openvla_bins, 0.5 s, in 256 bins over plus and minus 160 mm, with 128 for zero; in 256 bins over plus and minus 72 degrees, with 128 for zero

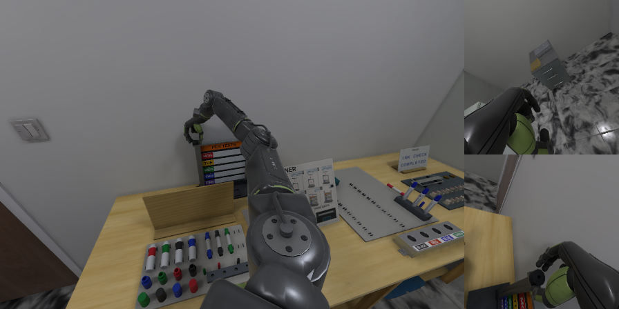R -174 -65 783, 1 85 52, -92 -19 33, 34, tips 15 22 125, 24 72 126, 6 72 126, -10 40 66, -21 39 60. L -684 492 -178, 3 85 53, 90 -25 35, 19, tips 17 -23 106, 17 -71 108, 6 -44 74, -10 -40 66, -21 -39 60. Base. Head -66 31. Camera 679, 0 -85 -52

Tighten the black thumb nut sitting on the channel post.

128 128 128 128 128 128 64 128 132 128 128 123 128 128 123 128 128 128 128 128 128 128 128 128 128 128 128 128 52 128 128 128 128 128 128 128 128 128 128 128 128 128 128 128 128 128 128 128 128
